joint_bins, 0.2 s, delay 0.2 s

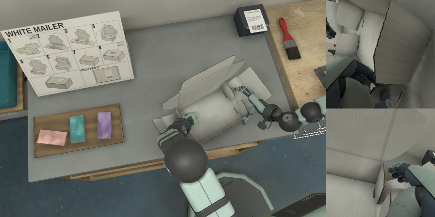R joints 95 44 46 126 -3 56 -30, 475 -84 71, 26 53 -81, 96 -24 15, 81, tips 14 -30 90, 18 108 92, 3 108 93, -11 108 89. L joints 119 6 0 104 -29 5 -100, 513 133 35, 40 13 -91, -6 99 11, 0, tips 14 -30 91, 16 -41 91, 6 -38 50, -9 -36 47. Torso joints 789. Base. Camera 307 310 1006, 29 -12 -95, -40 -92 -1

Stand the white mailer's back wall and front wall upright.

129 127 128 123 128 120 127 255 128 128 128 128 128 128 128 128 128 128 128 128 127 128 128 127 128 128 128 0 128 128 128 128 128 128 128 128 128 128 128 128 128 128 128 128
